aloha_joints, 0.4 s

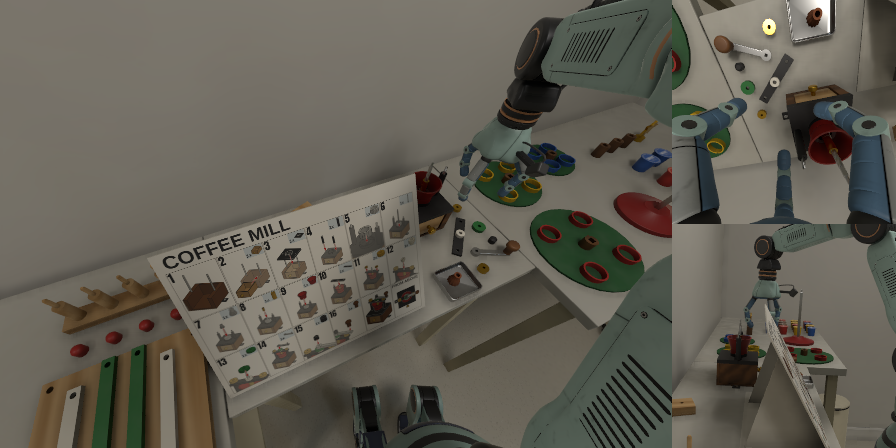R joints 13 9 89 3 72 -84, 453 -97 174, 0 1 -100, 32 95 1, 81, tips 0 -55 146, 40 23 146, -39 22 146. Torso joints 195. Camera 52 209 557, 61 0 -79, -1 -100 0
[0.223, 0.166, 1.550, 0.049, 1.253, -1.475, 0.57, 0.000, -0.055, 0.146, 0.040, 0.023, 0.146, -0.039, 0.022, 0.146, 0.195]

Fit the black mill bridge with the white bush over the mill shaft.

[0.264, 0.229, 1.739, 0.060, 1.002, -1.483, 0.32, 0.000, -0.037, 0.139, 0.023, 0.013, 0.132, -0.022, 0.013, 0.132, 0.195]
